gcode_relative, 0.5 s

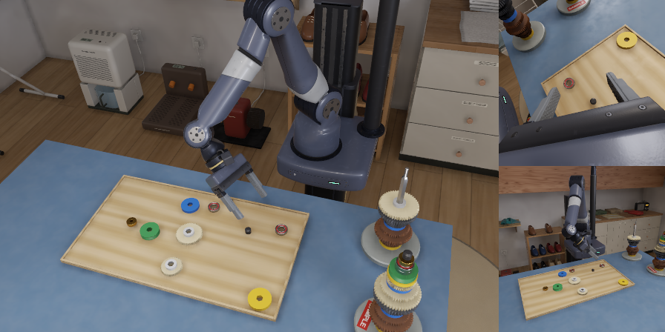R 439 -80 127, 24 67 -71, 94 -34 1, 85. Base. Camera 1192 248 1017, -67 -29 -68, -34 94 -6

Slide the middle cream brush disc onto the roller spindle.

G91 G1 X38.0 Y-120.9 Z-37.2
